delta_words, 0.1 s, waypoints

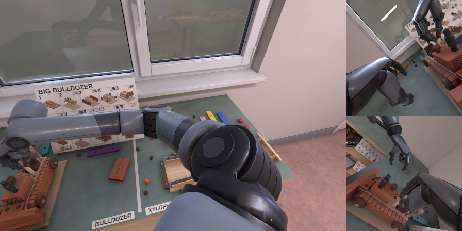R -505 482 293, -7 100 2, -97 -6 -23, 1, tips 17 38 123, 24 55 124, 6 56 124, -14 43 56. L -651 511 180, -8 94 33, 24 34 -91, 35, tips 17 -11 123, 27 -81 125, 6 -44 75, -13 -41 67. Base. Head -58 42. Camera 638, 0 67 74, 100 0 0

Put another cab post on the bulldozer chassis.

R down 13 close 1t501517493i499492497m500490495r500500500 L right 0 tipright 1 open 1t500501500i500500500m500500500r500500500 B500500500 E501500
